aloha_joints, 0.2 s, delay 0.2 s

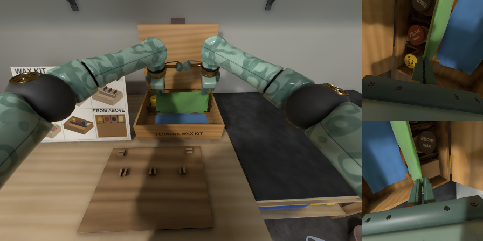R joints 105 10 -77 51 97 -99 -20, 743 -103 142, 40 0 -92, 92 2 40, 7. L joints 110 9 -89 51 104 -92 -18, 741 89 138, 40 0 -91, -91 -1 -40, 2. Torso joints 198. Base. Head 0 42. Camera 215 0 436, 74 0 -67, 0 -100 0
[1.929, 0.153, -1.559, 0.892, 1.818, -1.608, -0.316, 0.02, 1.841, 0.169, -1.336, 0.895, 1.690, -1.734, -0.354, 0.06, 0.198, 0.000, 0.000, 0.000, 0.002, 0.732]

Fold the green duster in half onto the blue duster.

[1.909, 0.201, -1.572, 1.004, 1.816, -1.614, -0.251, 0.00, 1.808, 0.219, -1.352, 1.015, 1.694, -1.750, -0.269, 0.07, 0.198, 0.000, 0.000, 0.000, 0.001, 0.732]
